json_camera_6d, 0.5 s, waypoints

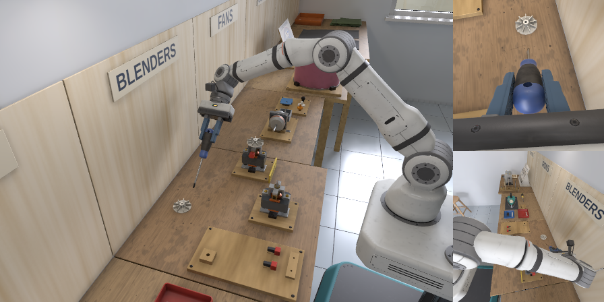R -62 -44 1083, -28 94 -18, -92 -21 34, 31. Camera 695, 0 -84 -55
{"arm": {"position": [-0.062, -0.044, 1.083], "rotation": [-0.279, -0.262, -0.924, -0.917, -0.213, 0.337], "gripper": 0.031}}

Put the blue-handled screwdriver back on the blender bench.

{"arm": {"position": [-0.062, -0.027, 1.093], "rotation": [-0.266, -0.267, -0.926, -0.923, -0.208, 0.325], "gripper": 0.022}}
